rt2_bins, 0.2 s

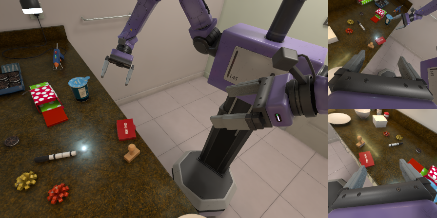R 424 -458 1086, 74 40 -55, 62 -72 31, 94. L 479 27 1278, 4 -78 -62, -97 -18 16, 94. Camera 808 93 1525, -60 -43 -68, -64 76 9

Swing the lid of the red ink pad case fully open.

0 156 160 112 119 128 132 0 128 128 128 128 128 128 0
